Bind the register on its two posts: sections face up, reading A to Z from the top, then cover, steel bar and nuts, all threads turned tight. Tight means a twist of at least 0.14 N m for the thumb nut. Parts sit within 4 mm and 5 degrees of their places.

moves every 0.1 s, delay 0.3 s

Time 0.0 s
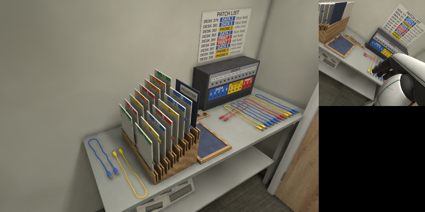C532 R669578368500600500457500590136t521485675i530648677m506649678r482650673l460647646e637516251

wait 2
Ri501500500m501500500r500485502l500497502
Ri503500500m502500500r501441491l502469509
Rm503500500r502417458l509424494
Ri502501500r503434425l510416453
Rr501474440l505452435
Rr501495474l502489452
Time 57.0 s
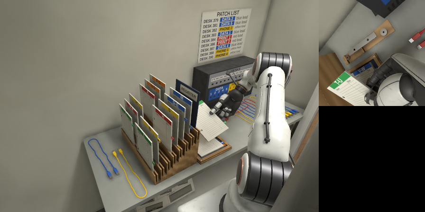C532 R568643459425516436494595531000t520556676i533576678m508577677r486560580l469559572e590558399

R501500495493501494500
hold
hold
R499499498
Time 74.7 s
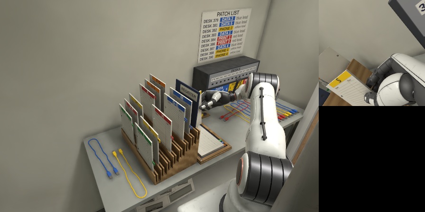C532 R554640473430517431432514572000t521557676i534577678m509577677r486557590l470556581e593579409

R513501488479506482500r500501496l500501497
R511502487479506482500
R510503486479506481500r500501496l500501497
R509503485479506480500
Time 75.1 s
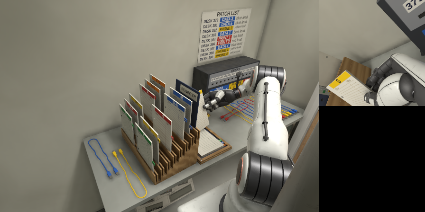C532 R559638471428516432443541571000t521557677i534577678m509577677r486558585l470558576e594571405

R508504485479505481500
R508504484478505481500i496486494r499502499l500501499
R507504484478505481500
R506505484479505481500
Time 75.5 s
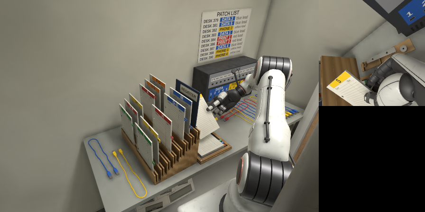C532 R564640465426515435467576556000t521557677i534577678m509577678r486559580l469559573e593561401

R506505485479505481500
R506504486480504483500
R505503488483503486500
R503502492488502490500
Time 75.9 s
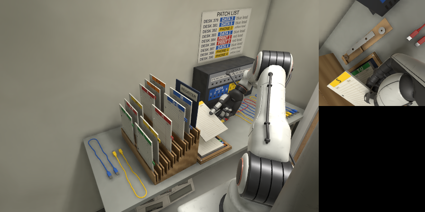C532 R567643459424516438496595529000t521556677i534577678m509577678r486560580l469560572e590556398

R500500496
hold
hold
hold
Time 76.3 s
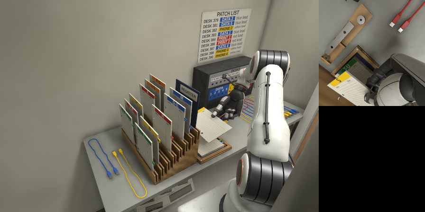C532 R570645455423518439517598508000t521556677i534576678m509577678r486560580l469560572e588555399

hold
hold
R499498497
R498498497
hold
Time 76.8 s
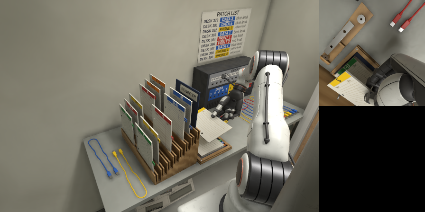C532 R570645455424518438516598508000t521556677i534576678m509577678r486560580l469560572e588556399

hold
R500498498499500500500
R497493497497500502500
R493490496496500504500
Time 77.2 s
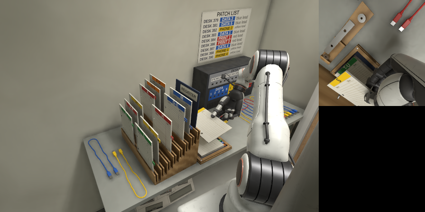C532 R569645454424518438516598508000t521556677i534576678m509577678r486560580l469560572e587555399

R488497493495500507500t502529489i497487495r500501499
R484506491495500509500
R487511492496500507500
R493512495498500504500
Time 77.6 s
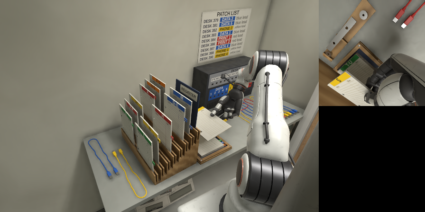C532 R566642453423510437511599503000t521556677i534576678m509577678r486561580l469560572e587556400

R497511497
R498509498
R499507499
R500507499
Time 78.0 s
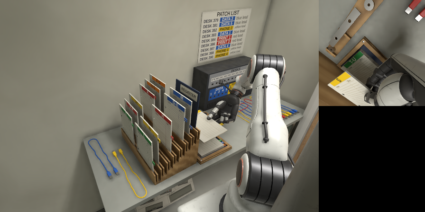C532 R563647451422502437504600499000t521557677i534577678m509577678r486561579l469560572e587560402

R501506499
R501505499
hold
hold
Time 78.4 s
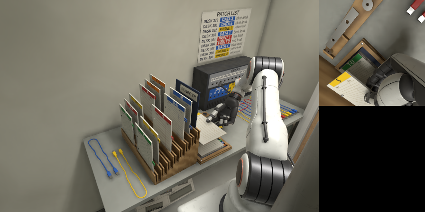C532 R563650451422502437504600499000t521557677i534577678m509577678r486561579l469560572e588562403

hold
R499506498502500497500
R498512498503500493500
R497512497505500489500
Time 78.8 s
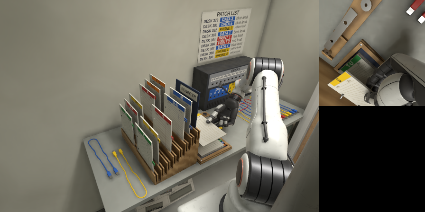C532 R563652451422503437504600499000t521557677i534577678m509577678r486561579l469560572e588563403

R496508497507500487500t501521492i498490496m499490495
R497503497505500491500t500507498i499497499m500497499
Rt500499500i500501500m500500499
Rt500498500i500501500m500500499
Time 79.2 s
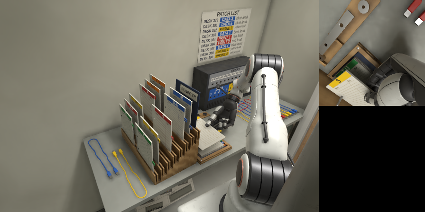C532 R562657451423515438516599505000t521557677i534577678m509577678r486561579l469560572e586559402

Rt500498500i500501500m500501500
Rt500498500i500502500m500502500
Rt500494500i500505500m500505500r500499502l500499502
Rt501495500m500506500l500500504
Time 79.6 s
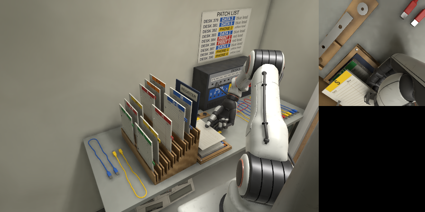C532 R562658451424521438521597508003t520554677i534579678m509579678r486561579l469560572e584555400

Rt501497500i500502500m500506500r500497508l500498505
Rt501500500m500506501r500498506l501497508
Rm500507501
R500502498r500500503l501500502
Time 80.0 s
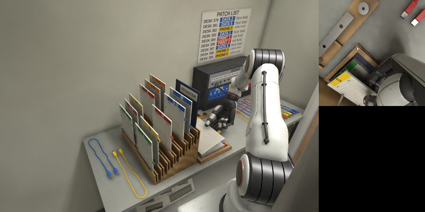C532 R562658450424522438522597509012t521549677i534583678m509581677r486560582l468559575e584555399

Rm500507501r500500503l501500502
Rr500500503
Rm501507502r500500503
R501503498500500501500m501508502r500500503l501499502
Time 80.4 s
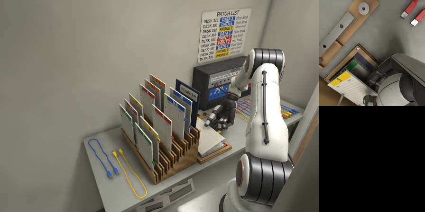C532 R562658450425523438522597509012t521550677i534583678m509582677r486558589l469557581e583554399

R504504500502500497500
R508506502504500492500r500499502
R512506504505500490500
R517505507506499489500
R520501509505499491500i500499499m500505502
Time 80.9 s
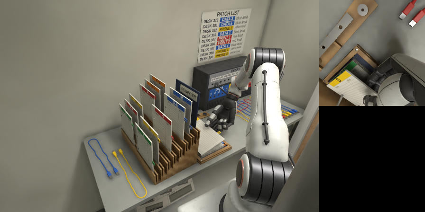C532 R563658451425526439525596511013t521550677i534583678m509585677r486558593l470555585e583553398

R520495509503500493500
R514483506502500495500m500499501
R503469502503500497500m500494499
R489455497505500494500
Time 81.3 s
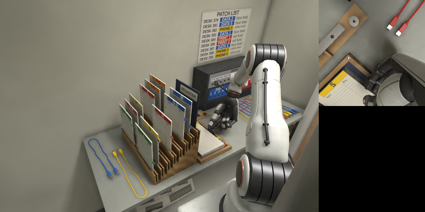C532 R570661455431543442540590519015t521550677i534583678m509590679r486557594l470555585e582550396

R479445494507500491500m500496499
R473439492508499489500
R472437492508499488500
R471436492507499488500
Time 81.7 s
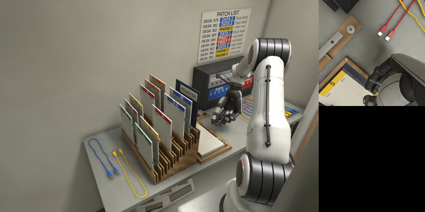C532 R571649456434550444546586523013t522550677i534582678m509585679r486557594l470555585e579542390

R472437492507499489500
R471438492507499489500
R469439491507499489500
R463440490508499488500
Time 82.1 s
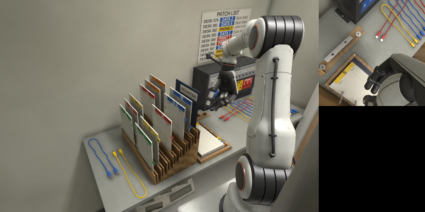C532 R560623453444568452560573533012t522550677i534582678m509583678r486557594l470555585e569526370

R459445488509499486500
R452448486511499484500
R449456484511500484500
R444464483511500484500
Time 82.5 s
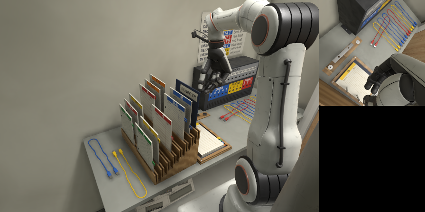C532 R545595449460584464573553543012t522550677i534582678m509583678r486557594l470555585e561518349

R442473483511499484500
R439481482512499483500
R440488482511499483500
R437495481511500483500
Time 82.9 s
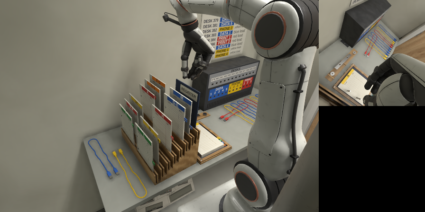C532 R527579444480596479582528550012t522550677i534582678m509583678r486557594l470555585e558517343

R435501481512500482500
R437512482512499483500
R441523484511499484500
R452533489509500486500
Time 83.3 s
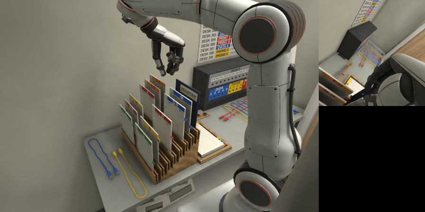C532 R502573436506600499585495552012t522550677i534582678m509583678r486557594l470555585e547519344

R462542492508500489500
R473547496506500492500
R482548499504500494500
R489542500502500496500
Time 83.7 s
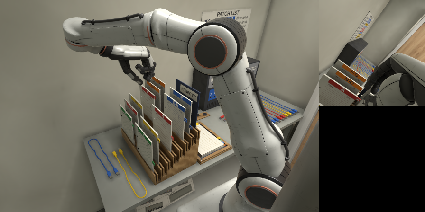C532 R479581430531594517580465549012t522550677i534582678m509583678r486557594l470555585e526527349

R495532500501499498500
R499517500
R501506500
hold
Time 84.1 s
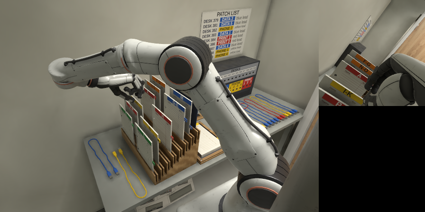C532 R470600429541588524575453545012t522550677i534582677m509583678r486557594l470555585e513536352

hold
hold
hold
hold
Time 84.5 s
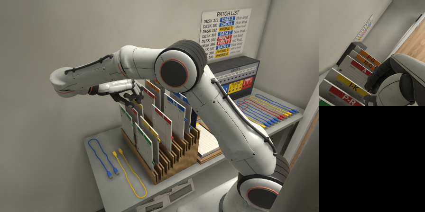C532 R469605430541588525575452546012t522550677i534582678m509583678r486557594l470555585e511537352

R503499500
hold
hold
hold
R501507500
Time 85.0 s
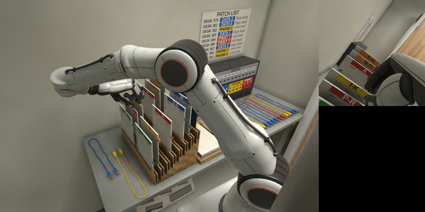C532 R470605430541588524575453546012t522550677i534582678m509583678r486557594l470555585e512537352

R500515500
R499519500
R499516499
R499512498
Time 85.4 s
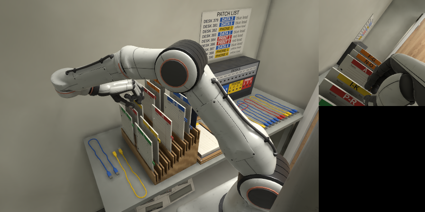C532 R470608430541588524575453546012t522550677i534582678m509583678r486557594l470555585e512537352

R499510498
R499508498
R500509498500501501500t500504500i500499501m500497500
R501507499t500506500i500497501m500495500
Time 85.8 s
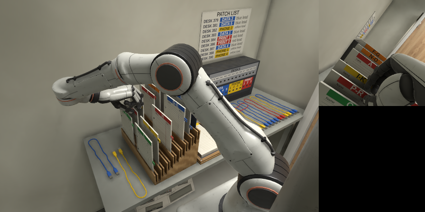C532 R468614430541588525575452546012t522550677i534582677m509583678r486557594l470555585e509540353

Rt500506500i500495500m500495500
Rt500501500i500493500m499500500
Rt500503499i500498499m500499499
Rt501513495i498495497m500494497r500501498l500500498
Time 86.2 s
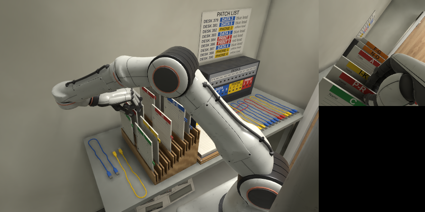C532 R468617429541588525575452545006t522553677i534581679m509580678r486557594l470555585e507541354

Rt502524491i497491495m499489495r500500496l501500496
R501499500t503530488i497486495m499486493r500500496
Rt503528489r500500496l501501496
Rm499486493r500500496l501501496
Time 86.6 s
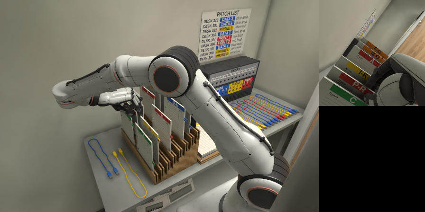C532 R468617429541588524576453545003t522555676i534579678m509579678r486557593l470555584e508541354

Rr500500496
Rr500501496l500501497
Rr499501496l500501497
hold
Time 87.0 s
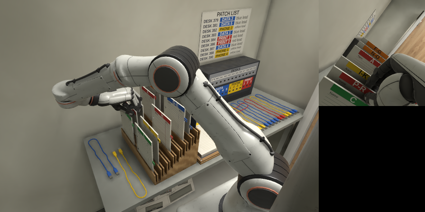C532 R468617429540588524576453545001t521556676i534578678m510579678r486557587l471556578e508541354

R502498500500500500500r499501497l500501497
R504494501497500505500
R507488502494500511500
R510478503490500518500r500502498l500501499
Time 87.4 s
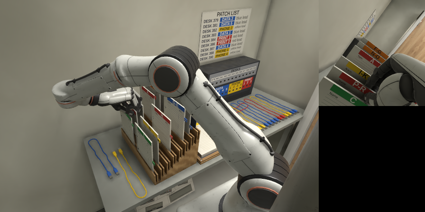C532 R468617429540588524576453545001t521556676i534578678m509578678r486557583l470557575e508541354

R511471505487500523500
R512465506489500521500t504529488i497489495m499489495r500502499
R510461504491500517500
R511451504494500512500
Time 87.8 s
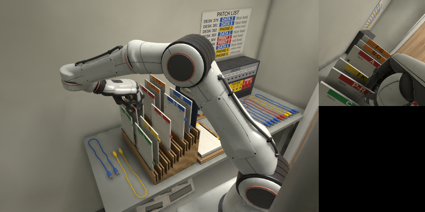C532 R469612430522597513583474550000t521555676i534576678m509577677r486559580l469559573e516534353

R515440508495500509500
R517434508496500508500
R517436508496500507500
R518438509496499506500
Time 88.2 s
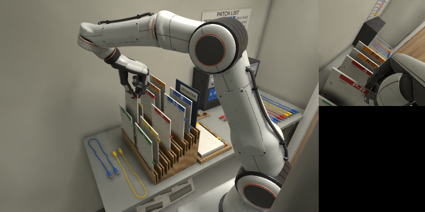C532 R472593432500600500586501551000t521556676i533576677m509576677r486560580l469559572e530526351

R519445511497498505500
R526449516499494503500
R534451521500489500500
R539452524501487498500
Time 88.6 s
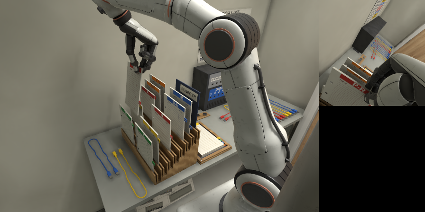C532 R479563436488599493584514552000t521556676i533576677m509576677r486560580l469559572e536524353

R540452525502486498500
R545455526502485499500
R549461526502484499500
R555473526502482499500
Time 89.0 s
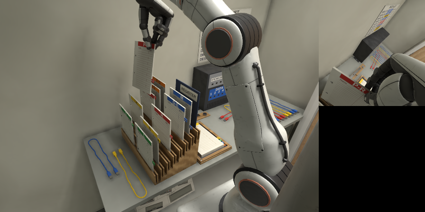C532 R493544445491599491575513565000t521556676i533576677m509576676r486560580l469559572e538524357

R559486525503480499500
R559502522503480500500
R555515518503481500500
R547530515504480500500
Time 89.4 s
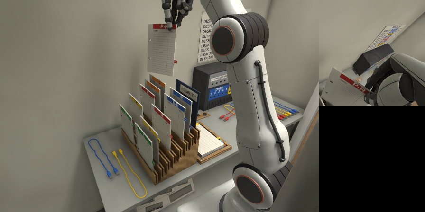C532 R515531457495599490556511582000t521556676i533576677m509576677r486560580l469559572e544525362

R541541513504478500500
R532550510503475501500m499491496r499501499
R525560508503472501500
R516565506503472501500
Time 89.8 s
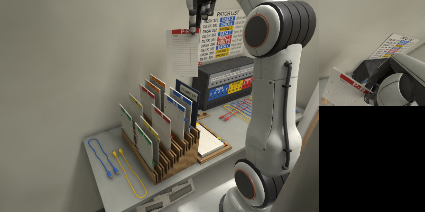C532 R537539466498600491527509596000t521556676i533577677m509576676r486560580l469559572e558519351

R509567503503472501500
R505569502503472502500
R503568502502473502500
R502565501502474502500
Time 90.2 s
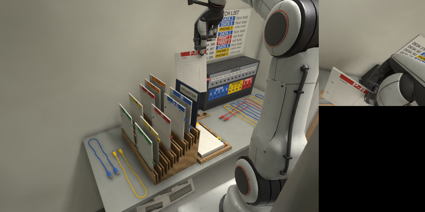C532 R547565471502600493485507599000t521556676i533577677m509576677r485561579l469559572e563516342

R501562501501476502500
R500556500501480502500
R500550499501485501500
R500538499501491501500
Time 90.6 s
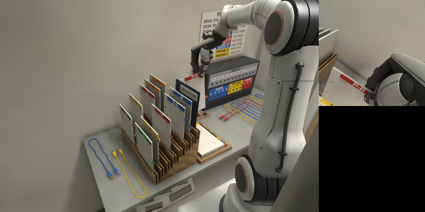C532 R549593472503600496446505584000t521556676i533577677m509576677r485561579l469559572e565517346

R500529498500496501500
R499517498
R499506498
hold
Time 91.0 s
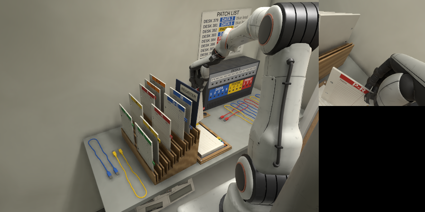C532 R549613473503600498431503572000t521556676i533577677m509576677r485561579l469559572e567519355

hold
R500501498t503521492i499492497m499493497
R500502499499500501500t501506498i500498499m500498499
R502503500495501505500t500499500i500501500m500501500
R504505502490502510500t500499500i499501500m500501500
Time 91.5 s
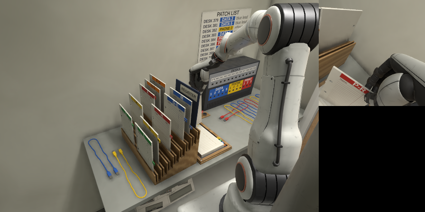C532 R549616473502600498431503572000t521556676i533576677m509576677r485561579l469559572e567520356

R506509503484503515500t500499500i499502500m500502500
R508512504479503519500t500498500i500502500m500502500
R509514505478504521500t500497500i500503500m500503500
R508516504478504521500t500497500r500500501l500500501
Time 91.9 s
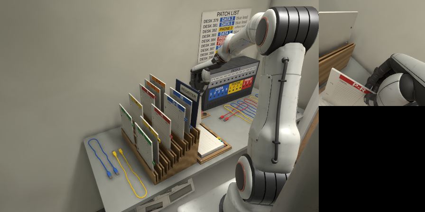C532 R549618473492599487432504573003t521554677i533578677m509578677r485561579l469559572e568522361

R507518503478503522500i500501500m500502500r500499502l500500504
R507519503479503522500i501501500r501495505l500500505
R507522502479503522500m500501500r500498508l501497506
R507524501479503523500r500499506
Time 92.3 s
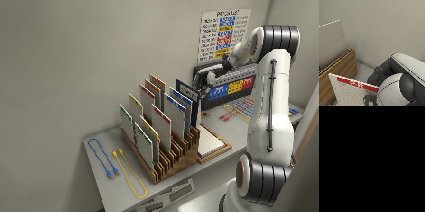C532 R551623473464583457433509574010t521551677i533581677m509581677r485561580l468559573e576534382

R506526500479503523500r500501504l501498503
R505526499479503522500t500503500i500499501m500498501r500500506l501499505
R503522499483503518500t500505500i500497501m500496501
R502516498488502514500t500505500i500496500m500495500
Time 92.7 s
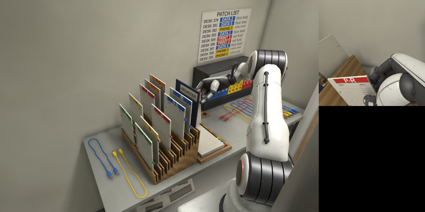C532 R552631474440550437433511573011t521550677i534582677m509582677r486557588l469556580e586555399

R501507498494501508500t500505500i500494500m500494500
Rt500499500i500494500m500499500
Rt501505498i499498499m499497498
R500498499499500499500t502517494i498495497m499493496r500500497l501500497
